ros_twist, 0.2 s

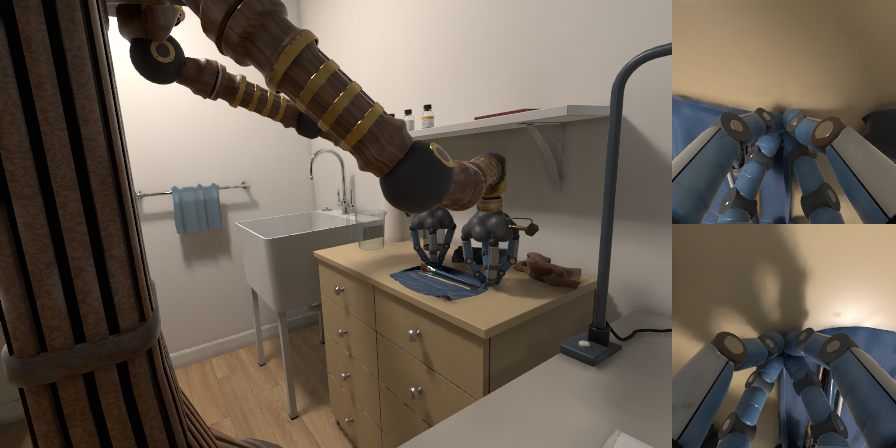R 751 -240 169, 3 0 -100, -70 71 -2, 5, tips 0 -13 180, 13 0 180, 0 12 180, -13 0 180. L 748 -48 170, 3 0 -100, 71 70 2, 5, tips 0 11 182, 10 -2 179, 1 -14 181, -10 1 183. Base. Camera 0 -781 494, 48 86 -18, 86 -50 -7

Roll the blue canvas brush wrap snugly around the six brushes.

right_twist: {linear: {x: -0.011, y: 0.000, z: 0.034}, angular: {x: 0.00, y: -0.15, z: 0.00}}
right_gripper: {position: 0.000}
right_thumb: {thumb_x: 0.000, thumb_y: 0.000, thumb_z: 0.000}
right_index: {index_x: 0.000, index_y: 0.000, index_z: 0.000}
right_middle: {middle_x: 0.000, middle_y: 0.000, middle_z: 0.000}
right_ring: {ring_x: 0.000, ring_y: 0.000, ring_z: 0.000}
left_twist: {linear: {x: -0.010, y: -0.001, z: 0.030}, angular: {x: 0.01, y: -0.17, z: 0.00}}
left_gripper: {position: 0.000}
left_thumb: {thumb_x: 0.000, thumb_y: 0.000, thumb_z: 0.000}
left_index: {index_x: 0.000, index_y: 0.000, index_z: 0.000}
left_middle: {middle_x: 0.000, middle_y: 0.000, middle_z: 0.000}
left_ring: {ring_x: 0.000, ring_y: 0.000, ring_z: 0.000}
cmd_vel: {linear: {x: 0.000, y: 0.000}, angular: {z: 0.00}}
